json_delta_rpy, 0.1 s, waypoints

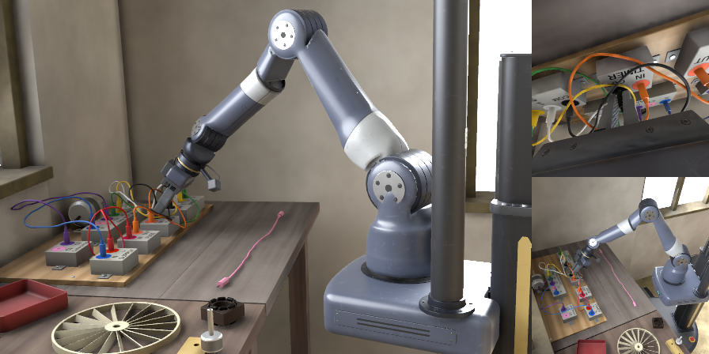R 677 -49 69, 58 17 -80, -29 96 -1, 11. Base. Camera -314 1203 458, 48 -86 -20, -88 -48 -4

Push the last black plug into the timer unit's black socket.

{"arm": {"position": {"x": -1.8, "y": 0.3, "z": -16.2}, "rotation": {"roll": 0.0, "pitch": 1.2, "yaw": 0.0}, "grip": 0.00}, "base": {"forward": 0.6, "left": 0.0, "turn_left": 0.1}}
